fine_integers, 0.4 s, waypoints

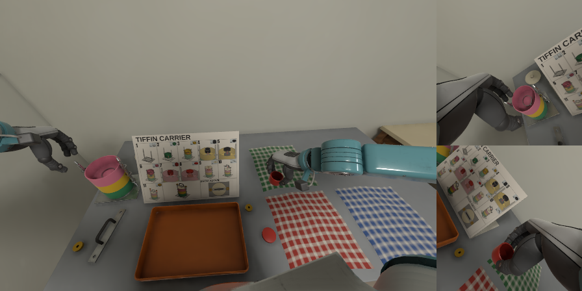R 362 -293 202, 0 0 -100, 99 16 0, 37, tips 15 18 124, 21 70 125, 4 70 125. L 496 316 322, 0 0 -100, -100 -8 0, 47, tips 15 -16 124, 21 -78 125, 4 -77 125. Base. Head -15 44. Camera 133 -22 631, 69 -19 -70, -26 -97 0
36244,-29256,20190,-20343,-23900,20,3677,1546,1808,12435,2106,6985,12540,395,6984,12547,49552,31640,32239,-23029,21336,-48,4689,1525,-1577,12401,2140,-7792,12511,392,-7741,12505,0,0,0,-2615,7687

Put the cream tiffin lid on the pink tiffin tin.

36241,-29171,20217,-20346,-23903,42,2235,1640,3291,12158,2048,6006,12327,429,6444,12335,49552,31737,32211,-23034,21339,-67,4695,1540,-1544,12404,2167,-7777,12511,390,-7734,12510,382,8665,-2152,-2608,7687
